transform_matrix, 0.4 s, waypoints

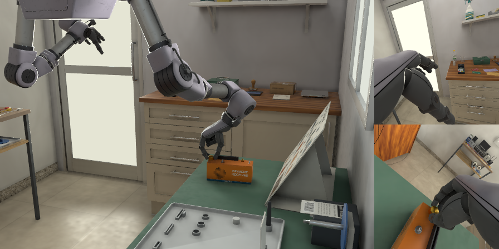R 298 -355 86, 0 0 -100, -35 94 0, 12, tips 15 34 124, 22 63 125, 5 59 125, -12 43 55, -28 40 51. L 438 333 452, 62 -12 -77, -64 -65 -41, 96, tips 15 13 123, 26 -106 124, 5 -107 125, -16 -106 122, -40 -102 103. Base. Camera -820 -1014 550, 80 55 -26, 56 -83 -1
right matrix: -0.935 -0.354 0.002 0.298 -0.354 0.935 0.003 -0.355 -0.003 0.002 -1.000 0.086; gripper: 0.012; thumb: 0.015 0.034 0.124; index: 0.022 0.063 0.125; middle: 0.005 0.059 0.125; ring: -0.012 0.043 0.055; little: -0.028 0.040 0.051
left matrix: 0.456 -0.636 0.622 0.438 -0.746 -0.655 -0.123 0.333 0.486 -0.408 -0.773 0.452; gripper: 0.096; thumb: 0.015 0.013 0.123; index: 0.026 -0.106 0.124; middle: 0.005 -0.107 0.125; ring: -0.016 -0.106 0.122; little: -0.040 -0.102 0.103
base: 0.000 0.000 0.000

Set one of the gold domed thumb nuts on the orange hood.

right matrix: -0.989 0.150 -0.002 0.296 0.150 0.989 -0.005 -0.356 0.001 -0.005 -1.000 0.086; gripper: 0.000; thumb: 0.017 0.051 0.119; index: 0.021 0.053 0.122; middle: 0.005 0.051 0.121; ring: -0.012 0.042 0.056; little: -0.027 0.040 0.051
left matrix: 0.456 -0.636 0.622 0.438 -0.745 -0.655 -0.123 0.332 0.486 -0.407 -0.773 0.452; index: 0.026 -0.105 0.124
